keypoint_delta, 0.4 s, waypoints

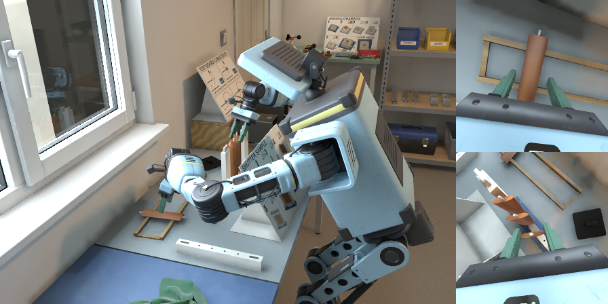R 13 705 1678, -38 86 -33, -65 0 76, 46. L -260 846 1394, -32 94 9, 27 0 96, 64. Base. Camera 914, -1 42 91, 100 3 0

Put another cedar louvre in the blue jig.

R500509500493499508507499492 L500500500 B500500500
